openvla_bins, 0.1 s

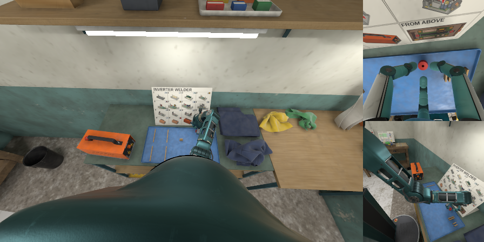R 122 61 905, 0 53 85, 80 51 -33, 33, tips 0 -25 152, 21 12 152, -21 12 152. Base. Camera 844, 0 -54 -84

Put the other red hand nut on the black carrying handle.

128 131 133 128 128 128 56 128 128 128 128 128 128 128 128 128 128 128 128
